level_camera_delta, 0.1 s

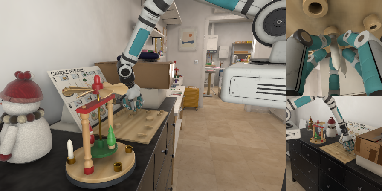R -47 279 961, 16 87 46, -2 -46 89, 28, tips 0 -22 146, 21 -7 147, 13 18 147, -13 18 147, -21 -7 147. Base. Camera 1291, 0 22 98, 100 0 0

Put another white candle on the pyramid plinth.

R500500500500500500496t500502501i496502500m498497500r502497500l503502500 B500500500
